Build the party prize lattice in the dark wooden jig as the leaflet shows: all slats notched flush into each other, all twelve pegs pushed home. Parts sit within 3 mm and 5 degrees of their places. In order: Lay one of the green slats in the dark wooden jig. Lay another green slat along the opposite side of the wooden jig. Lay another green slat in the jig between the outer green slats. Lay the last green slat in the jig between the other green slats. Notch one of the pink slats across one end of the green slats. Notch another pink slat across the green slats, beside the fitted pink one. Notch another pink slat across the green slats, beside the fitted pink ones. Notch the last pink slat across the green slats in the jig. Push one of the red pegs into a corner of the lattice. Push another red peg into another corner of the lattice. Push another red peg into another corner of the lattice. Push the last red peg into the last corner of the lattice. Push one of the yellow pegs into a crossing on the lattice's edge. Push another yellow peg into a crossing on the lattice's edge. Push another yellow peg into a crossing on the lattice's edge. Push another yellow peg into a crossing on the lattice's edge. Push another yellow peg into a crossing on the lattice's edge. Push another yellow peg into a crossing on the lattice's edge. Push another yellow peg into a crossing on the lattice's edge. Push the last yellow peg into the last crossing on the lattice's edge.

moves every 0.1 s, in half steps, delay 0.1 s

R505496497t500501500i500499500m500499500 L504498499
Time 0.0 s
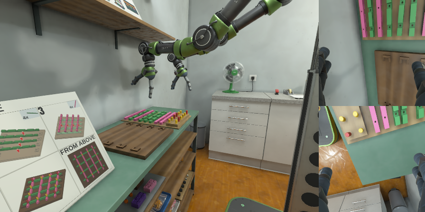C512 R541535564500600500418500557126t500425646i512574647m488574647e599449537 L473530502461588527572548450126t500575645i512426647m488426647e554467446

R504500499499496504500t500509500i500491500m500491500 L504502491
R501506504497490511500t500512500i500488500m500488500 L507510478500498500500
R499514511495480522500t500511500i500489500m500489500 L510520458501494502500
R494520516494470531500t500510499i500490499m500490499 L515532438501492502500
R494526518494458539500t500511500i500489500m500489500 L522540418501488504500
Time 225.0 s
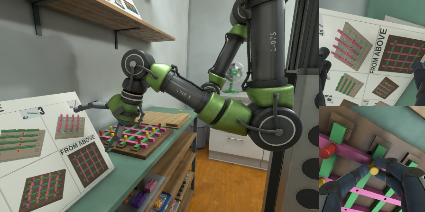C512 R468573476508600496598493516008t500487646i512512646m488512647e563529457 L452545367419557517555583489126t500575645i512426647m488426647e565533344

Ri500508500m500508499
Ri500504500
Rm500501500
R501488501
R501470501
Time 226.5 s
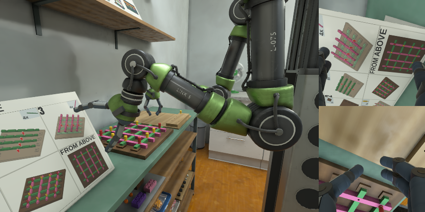C512 R493567502504600497599496516026t500478646i512521646m488522646e577532460 L452545368419556517555583488126t500575645i512426647m488426647e565533344

R599498600
R599500600501500501500
R600500601503500503500
R602500599
R600498598
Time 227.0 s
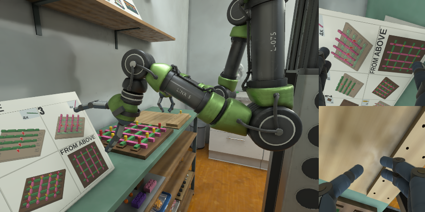C512 R513567523502600498599498516026t500478646i512521646m488522646e583533462 L452545368419556517555583488126t500575645i512426647m488426647e565533344

R599498597503500503500
R591498590
R582500579
R566502565503500500500
R548510546
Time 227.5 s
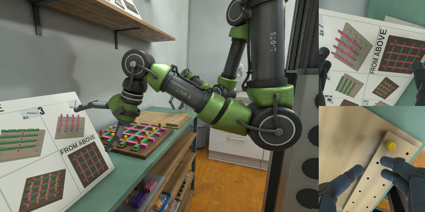C512 R533567543500600499599500516026t500478646i512521646m488522646e585531469 L452545368419556517555583488126t500575645i512426647m488426647e565533344

R528512525
hold
R506502503
hold
hold
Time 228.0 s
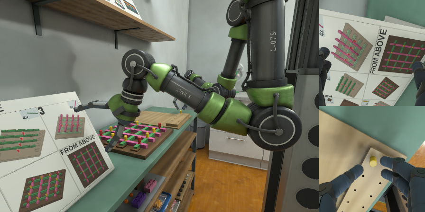C512 R539569549500600500599500516026t500478646i512521646m488522646e585531472 L452545368419556517555583488126t500575645i512426647m488426647e565533344

R501498499
R501500499t500505500i500496500m500496500
R501512499m500495500
R501526499t500506500i500495500
R501532499t500506500i500495500m500495500
R501530499t500505500i500495500m500495500
R501520499t500506500i500495500m500495500
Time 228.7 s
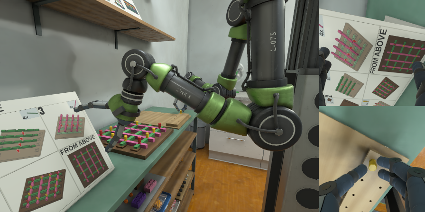C512 R539573549500600500599500516014t500485646i512516646m488516647e586531472 L452545368419556517555583488126t500575645i512426647m488426647e565533344

Rt500506500i500495500m500495500
Rt500506500i500495500m500495500
R501496499t500501500i500495500m500495500
R501482499t500503498i500499499m500498499
R500462494t500506497i500497498m500497498
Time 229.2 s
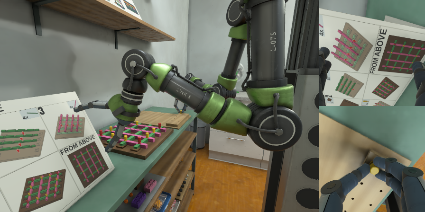C512 R539574549500600500599500516005t500489647i512511647m488511647e586531472 L452545368419556517555583488126t500575645i512426647m488426647e565533344

R488444478t500510495i500496497m500495497
R472436456t500509496i500495498
R451450426501500499500
R434472403500500497500
R425488386500500497500
